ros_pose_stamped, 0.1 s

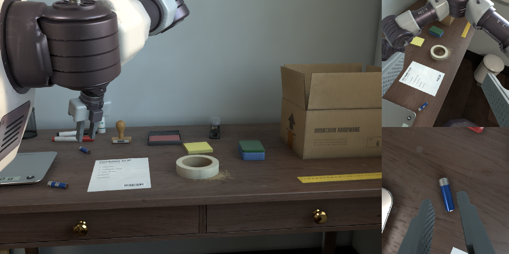R 642 -93 46, 33 25 -91, 61 -79 0, 29. L 327 -13 463, 28 -82 -50, -96 -28 -8, 104. Camera -460 -310 379, 96 -9 -27, -9 -100 0
right_pose: {position: {x: 0.6421, y: -0.0929, z: 0.0459}, orientation: {x: -0.925, y: -0.314, z: -0.203, w: 0.067}}
right_gripper: {position: 0.0294}
left_pose: {position: {x: 0.3265, y: -0.0128, z: 0.4631}, orientation: {x: 0.680, y: -0.536, z: 0.419, w: 0.274}}
left_gripper: {position: 0.1040}

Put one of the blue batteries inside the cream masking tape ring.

right_pose: {position: {x: 0.6430, y: -0.0923, z: 0.0420}, orientation: {x: -0.926, y: -0.312, z: -0.203, w: 0.067}}
left_pose: {position: {x: 0.3265, y: -0.0127, z: 0.4631}, orientation: {x: 0.679, y: -0.536, z: 0.420, w: 0.274}}
